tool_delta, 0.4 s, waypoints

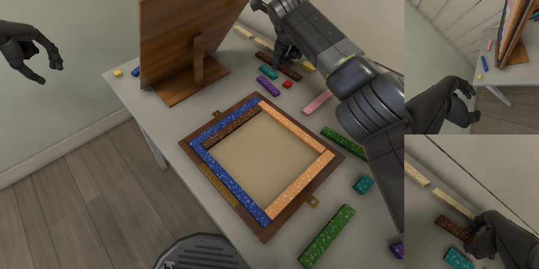R 253 422 556, -5 100 -5, 77 7 64, 21, tips 15 28 125, 24 64 126, 6 64 126, -10 40 66, -21 39 60. L -360 286 360, 0 100 1, -28 1 -96, 34, tips 15 -22 125, 24 -72 126, 6 -72 126, -10 -40 66, -21 -38 59. Base. Head 6 47. Camera 1239, -1 84 54, 100 2 0

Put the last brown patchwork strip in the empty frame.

R492497472502500500483t501511496i499495499m500495497r500500495l501501495 Lt500500500i500500500r500500500l501500499 B500500500
